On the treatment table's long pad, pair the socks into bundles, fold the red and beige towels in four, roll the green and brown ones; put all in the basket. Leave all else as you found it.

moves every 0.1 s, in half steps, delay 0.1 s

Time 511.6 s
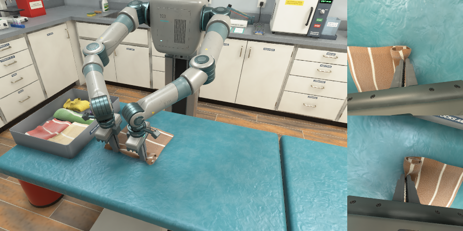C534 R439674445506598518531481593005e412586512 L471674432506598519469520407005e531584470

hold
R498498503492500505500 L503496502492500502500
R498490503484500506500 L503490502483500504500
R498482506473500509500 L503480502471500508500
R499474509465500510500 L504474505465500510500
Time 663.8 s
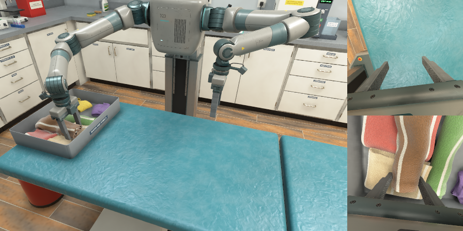C534 R384668467502600509531491595073e368584544 L549630463499600497468497405100e629540487

R501498503500500500497
Re503496495
R501500503500500500497
hold
R499498502500500500497
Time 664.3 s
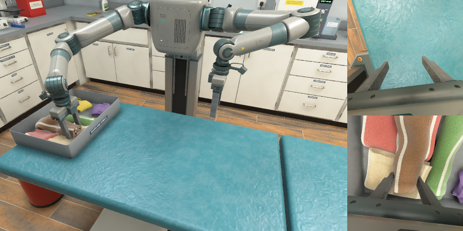C534 R384669467502600508531491595067e367584544 L549630463499600497468497405100e629540487

hold
R499498502500500500497
hold
R501498503500500500497
hold
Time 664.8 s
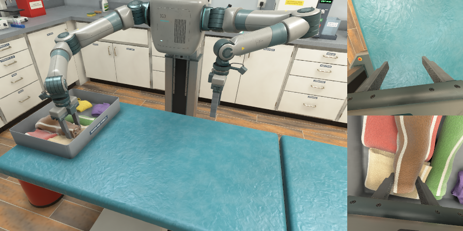C534 R384668467503600508531491595058e367584544 L549630463499600497468497405100e629540487

R501496503500500500497
R501494503
R499490502500500500497
R499490502
R500492500500500500497
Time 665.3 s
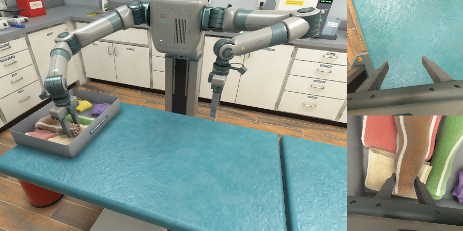C534 R384668467503600509531491595052e367583544 L549630463499600497468497405100e629540487

hold
R502496501500500500497
R501498503
R501498503498500499497
hold
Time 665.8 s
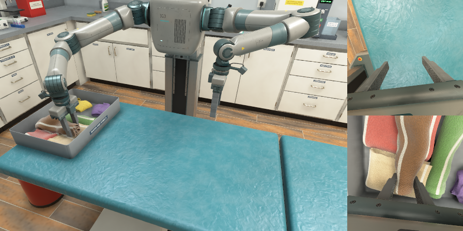C534 R384667467502600509531491595047e367583544 L549630463499600497468497405100e629540487

R501498503500500500497
hold
R501498503500500500497
hold
R499498502500500500497
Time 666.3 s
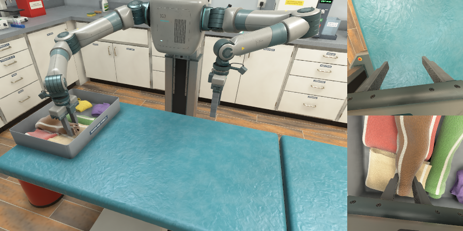C534 R384667467503600509531491595038e367583544 L549630463499600497468497405100e629540487

hold
hold
hold
R502492501497500501500
R503486502494500501500
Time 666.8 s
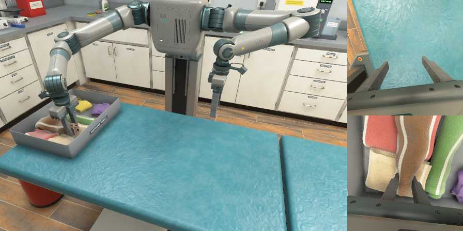C534 R384667467503600509531491595035e367583544 L549630463499600497468497405100e629540487

R506480502492500502500
R509478501489500502500
R513482499488500504500
R515488495488500504500
R519492493485500505500
